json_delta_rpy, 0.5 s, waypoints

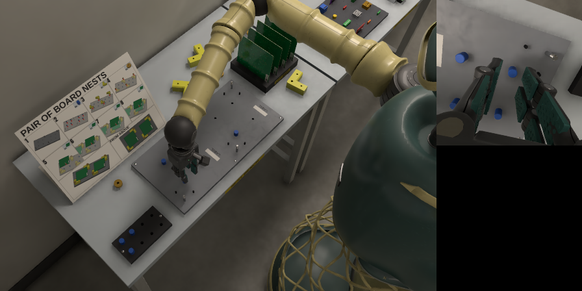R 639 3 73, 0 0 -100, 47 88 0, 30. Base. Camera 379 590 1317, 13 -49 -86, -97 -26 0

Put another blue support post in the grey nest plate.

{"arm": {"position": {"x": 89.1, "y": 175.8, "z": -2.1}, "rotation": {"roll": 0.3, "pitch": -0.4, "yaw": 0.0}}}
